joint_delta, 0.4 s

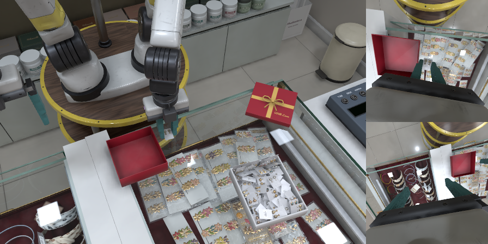R joints 2 2 -13 89 -9 87 -14, 469 -319 290, 0 0 -100, 0 100 0, 110. L joints -12 15 12 116 -15 54 26, 473 24 80, 0 1 -100, 12 99 1, 26. Camera 1000 -177 861, -55 26 -79, 42 91 0

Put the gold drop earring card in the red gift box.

R500500500500500500500500 L412558515431496526648499
